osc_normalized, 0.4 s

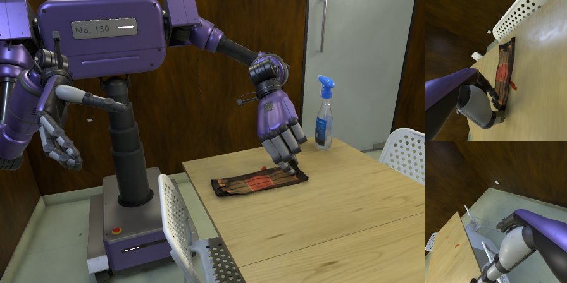R 757 -70 977, 55 73 -39, 64 -68 -37, 168, tips 26 -19 216, 37 182 218, 7 183 219, -22 184 213, -49 181 180. L 823 508 776, 31 39 -87, -79 62 -1, 23, tips 26 -48 217, 27 -117 220, 11 -76 130, -18 -71 116, -37 -68 104. Camera 1632 -2 1272, -88 26 -40, 31 95 -6

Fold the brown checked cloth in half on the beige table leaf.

[0.000, 0.000, 0.000, 0.000, 0.000, 0.000, -1.00, 0.000, 0.000, 0.000, 0.000, 0.000, 0.000, 0.000, 0.000, 0.000, 0.000, 0.000, 0.000, 0.000, 0.000, 0.000, 0.000, 0.000, 0.000, 0.015, 0.018, 0.000, 0.73, 0.000, 0.000, 0.000, -0.006, 0.001, 0.000, 0.000, 0.000, 0.000, 0.000, 0.000, 0.000, 0.000, 0.000, 0.000]
